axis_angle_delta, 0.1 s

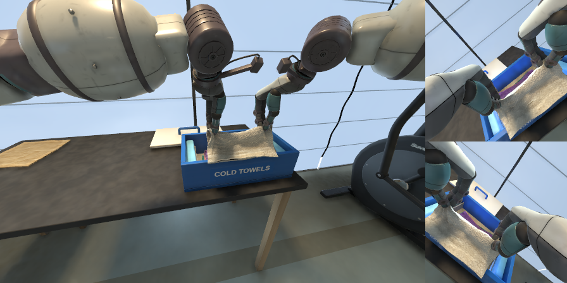R 692 -287 220, 0 -1 -100, 99 15 -1, 0, tips 22 51 152, 29 71 155, 6 69 153. L 697 -111 222, 0 0 -100, -99 17 0, 0, tips 21 -51 152, 27 -69 154, 5 -67 153. Base. Head -11 29. Camera 275 -18 407, 86 -17 -48, -20 -98 0

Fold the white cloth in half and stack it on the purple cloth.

right position: 0.9 0.0 -1.4; rotation: -0.23 -0.97 -0.02 0.3; thumb: 0.3 2.8 -1.2; index: 0.0 -2.2 -0.9; middle: 0.1 -0.8 -0.4
left position: 0.9 0.1 -1.4; rotation: -0.21 -0.98 0.02 0.3; thumb: 0.4 -2.8 -1.3; index: 0.2 2.1 -0.9; middle: 0.1 0.9 -0.4
base: 0.0 0.0 0.0
head: -0.1 0.0
